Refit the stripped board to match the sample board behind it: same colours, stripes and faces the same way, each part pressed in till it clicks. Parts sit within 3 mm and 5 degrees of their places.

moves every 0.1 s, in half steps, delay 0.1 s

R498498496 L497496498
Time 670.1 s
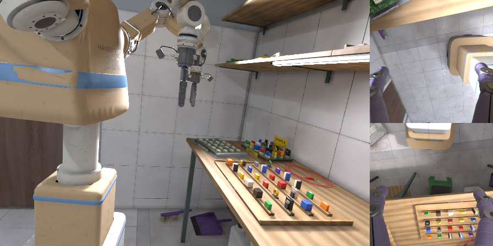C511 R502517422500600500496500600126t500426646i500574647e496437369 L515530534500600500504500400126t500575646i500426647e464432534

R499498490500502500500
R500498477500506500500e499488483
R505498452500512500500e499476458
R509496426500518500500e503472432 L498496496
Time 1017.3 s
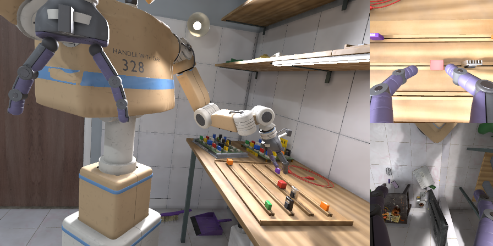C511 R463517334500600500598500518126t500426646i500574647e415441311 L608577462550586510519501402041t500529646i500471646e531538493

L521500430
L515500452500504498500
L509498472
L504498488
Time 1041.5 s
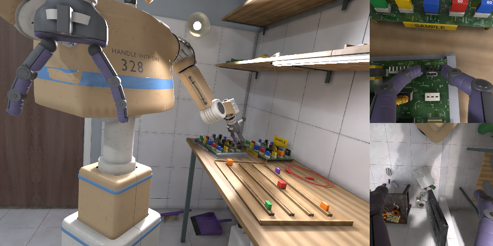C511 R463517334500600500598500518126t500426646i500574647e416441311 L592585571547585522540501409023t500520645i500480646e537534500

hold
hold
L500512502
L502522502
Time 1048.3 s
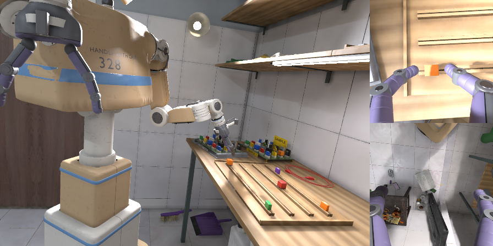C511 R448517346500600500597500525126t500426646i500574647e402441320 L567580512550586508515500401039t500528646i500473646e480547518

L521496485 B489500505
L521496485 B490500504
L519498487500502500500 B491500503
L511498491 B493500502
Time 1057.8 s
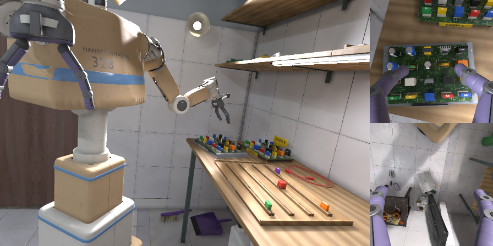C511 R444517350500600500596500526126t500426646i500574647e397441323 L567555586547586520540500408069t500543646i500458647e497534537

hold
hold
hold
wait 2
L496496498
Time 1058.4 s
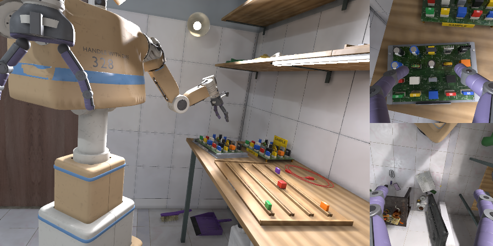C511 R444517350500600500596500526126t500426646i500574647e398441323 L566554588547586520540500408069t500543646i500458647e497533539

hold
hold
hold
hold
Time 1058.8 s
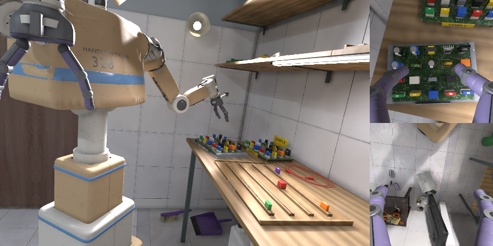C511 R444517350500600500596500526126t500426646i500574647e397441323 L566554588547586520540500408069t500543646i500458647e497533539

hold
hold
hold
hold
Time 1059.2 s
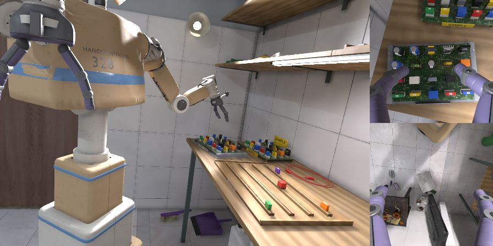C511 R444517350500600500596500526126t500426646i500574647e397441323 L566554588547586520540500408069t500543646i500458647e497533539

hold
hold
hold
hold
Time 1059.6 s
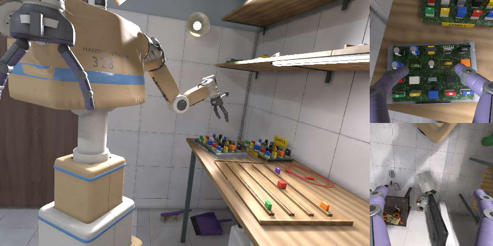C511 R444517350500600500596500526126t500426646i500574647e397441323 L566554588547586520540500408069t500543646i500458647e497533539

done
